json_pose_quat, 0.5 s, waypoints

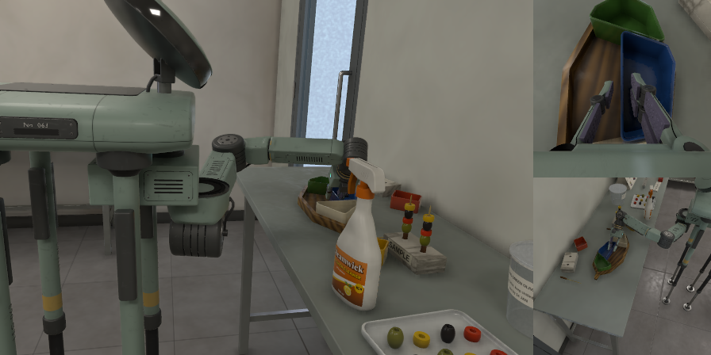R 669 414 987, 4 68 -73, 100 -5 0, 28. Base. Camera 230 -892 1416, 15 95 -27, 99 -14 5
{"arm": {"position": [0.669, 0.414, 0.987], "rotation": [0.252, -0.672, -0.642, -0.267], "gripper": 0.028}, "base": [0.000, 0.000, 0.000]}

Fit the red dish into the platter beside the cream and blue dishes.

{"arm": {"position": [0.677, 0.417, 1.047], "rotation": [0.249, -0.681, -0.634, -0.271]}}
